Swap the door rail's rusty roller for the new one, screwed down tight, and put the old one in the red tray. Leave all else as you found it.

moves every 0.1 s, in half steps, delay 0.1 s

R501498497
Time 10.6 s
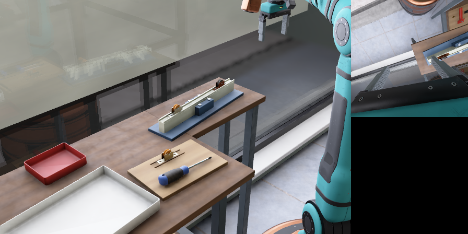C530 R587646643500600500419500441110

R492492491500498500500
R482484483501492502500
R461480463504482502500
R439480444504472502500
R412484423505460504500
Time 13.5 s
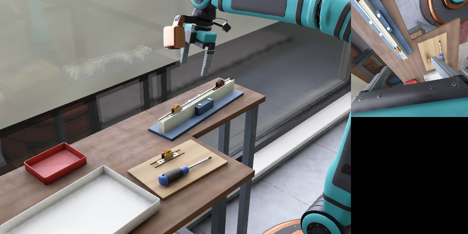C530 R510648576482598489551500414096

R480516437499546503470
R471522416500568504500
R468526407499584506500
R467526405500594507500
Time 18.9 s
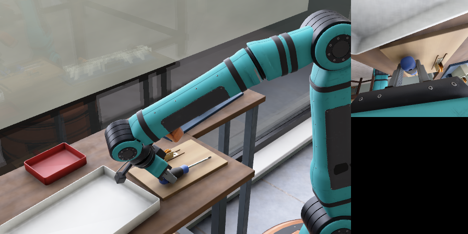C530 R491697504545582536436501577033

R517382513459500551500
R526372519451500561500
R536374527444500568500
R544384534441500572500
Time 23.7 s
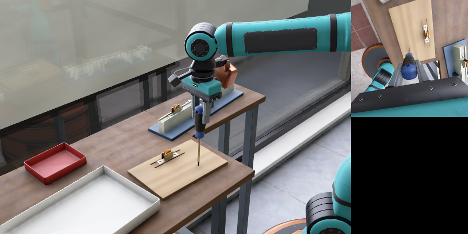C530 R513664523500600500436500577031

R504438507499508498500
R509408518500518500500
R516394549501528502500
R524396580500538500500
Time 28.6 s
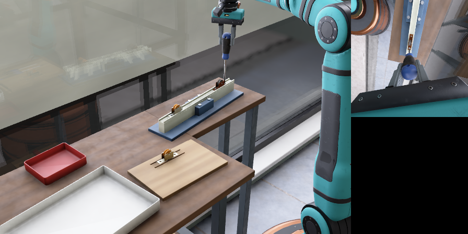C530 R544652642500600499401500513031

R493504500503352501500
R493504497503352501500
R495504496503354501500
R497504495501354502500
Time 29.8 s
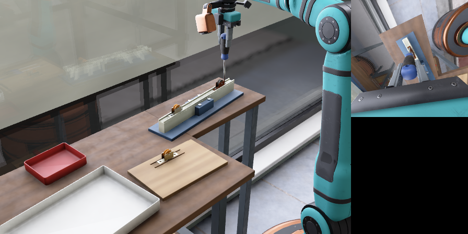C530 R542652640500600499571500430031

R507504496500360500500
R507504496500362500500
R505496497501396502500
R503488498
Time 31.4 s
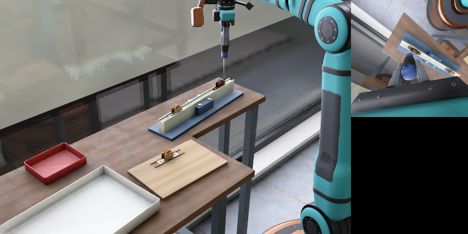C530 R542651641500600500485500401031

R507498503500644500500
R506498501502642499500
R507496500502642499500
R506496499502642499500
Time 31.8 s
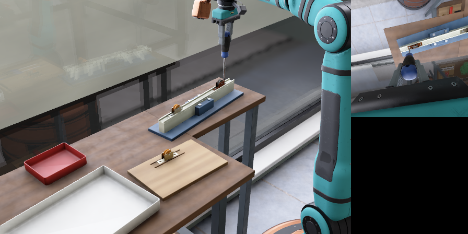C530 R543651642500600500417500445031

R508496497500644500500
R507498496500644500500
R508498495500644500500
R507498493500644500500
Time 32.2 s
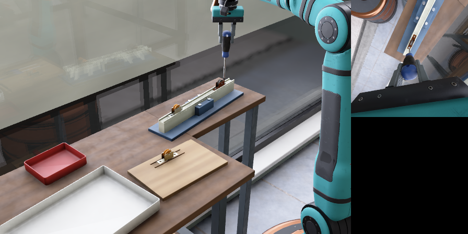C530 R544651642500600500403500524031

R505496492500644500500
R504496491499644498500
R502496492499642498500
R500504493499610498500
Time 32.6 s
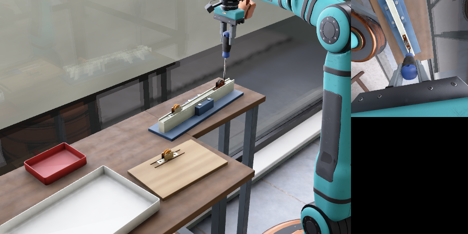C530 R545651641500600500453500588031

R501512494500564500500
R501514497500494500500
R501508502500430500500
R499508506500384500500
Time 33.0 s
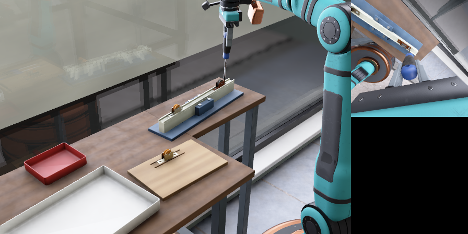C530 R545652641500600500481500598031

R497508507499362498500
R495504508503356501500
R496504505503354501500
R495504503503354501500
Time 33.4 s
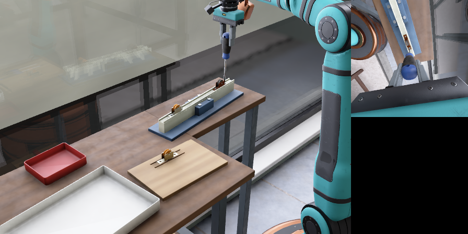C530 R545652642501600499419501558031

R494504501501354502500
R493504500501354502500
R493504500501354502500
R493502497501354502500
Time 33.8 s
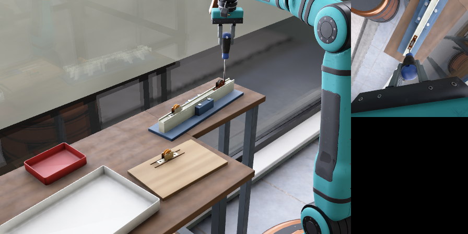C530 R543652642501600499402501479031

R495502496501356502500
R497502495501356502500
R496502493501354502500
R497502492501354502500
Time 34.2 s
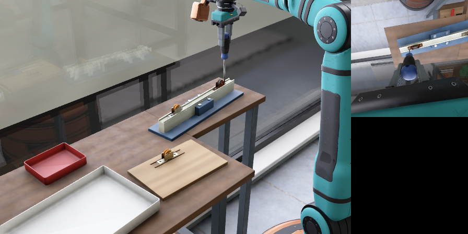C530 R542652642501600500441500419031

R499502494501354502500
R500502493501354502500
R503502493501354502500
R503502493501354502500
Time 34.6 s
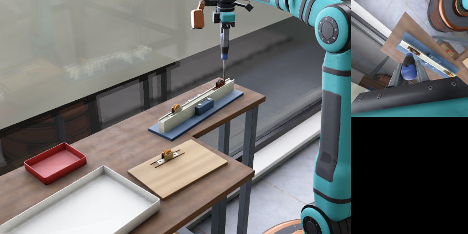C530 R542652640500600500530500405031

R505502492501356502500
R506502494500356500500
R507502496502354499500
R508502497502354499500
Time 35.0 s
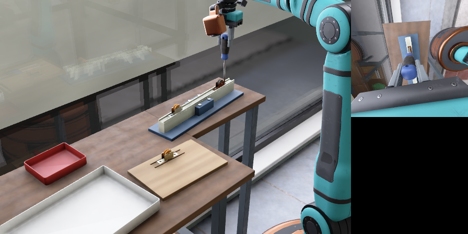C530 R543652639500600499591500458031

R506502499503382501500
R504502500503428501500
R502502499
hold
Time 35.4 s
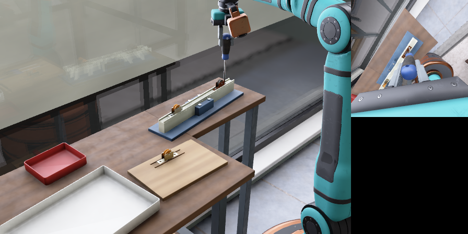C530 R543652639500600499599500517031

hold
hold
R502494499
R501486497501506502500
R499484498500546500500
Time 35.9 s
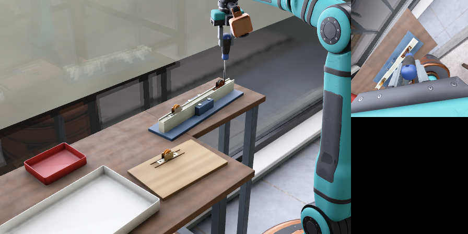C530 R543652639500600499598500519031

R496486498502590499500
R494492499500624500500
R494496501500638500500
R495498503501642502500
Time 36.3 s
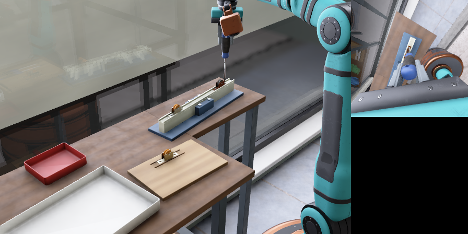C530 R543651639500600500595500469031

R496498505501642502500
R496498505501642502500
R499496506500644500500
R500496504500644500500
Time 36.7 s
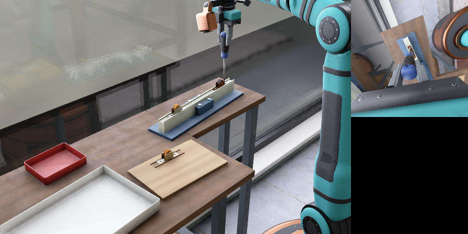C530 R542651640500600500542500409031

R501496506500644500500
R503498505500644500500
R505498504502644499500
R507498503502644499500
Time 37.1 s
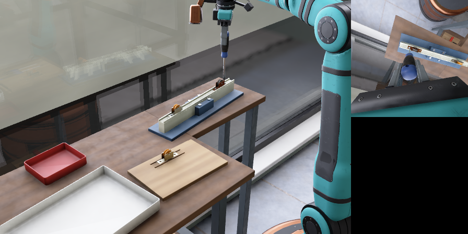C530 R542651641500600499461499408031

R507496500502642499500
R507496500500642500500
R509496499500644500500
R508498497500644500500
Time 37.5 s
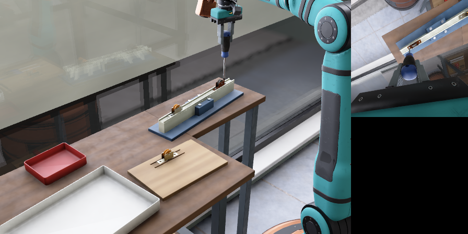C530 R543651642500600500406500466031

R507498496502644499500
R506498494502644499500
R506496494500644500500
R505496492500644500500
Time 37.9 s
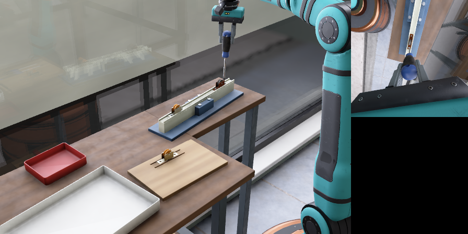C530 R544651642500600500412500547031

R504496491499642498500
R503498489499638498500
R502504492499602498500
R501512494500552500500
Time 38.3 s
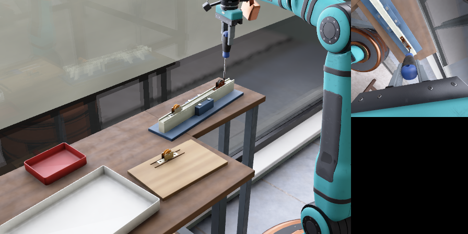C530 R545651640500600500474500597031

R500512500500480500500
R499508503500418500500
R499504506501378502500
R497502507501362502500
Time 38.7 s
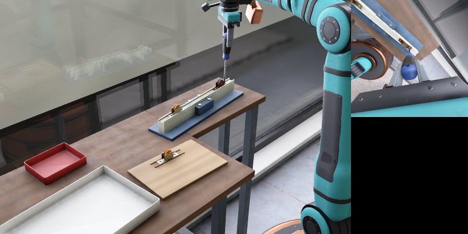C530 R545652640501600499470501596031

R496502505501358502500
R493502504501356502500
R494502501501354502500
R493502500501354502500
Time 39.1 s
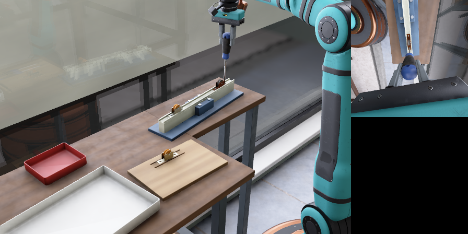C530 R544652642501600499407501536031

R493502500501354502500
R492502498501356502500
R493502497499356503500
R495502496499356503500
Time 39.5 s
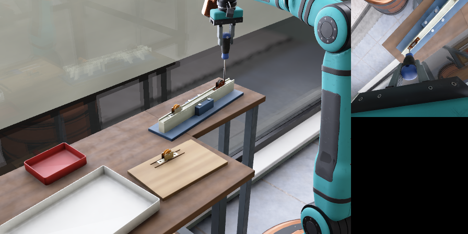C530 R543652642501600500407501464031

R496502493499354503500
R496502493499354503500
R497502492499354503500
R497502492499356503500
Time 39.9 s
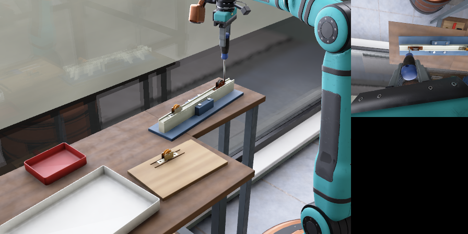C530 R542652641501600500473500404031

R499502491499356503500
R502502492501356502500
R502502492500354500500
R505502492500354500500
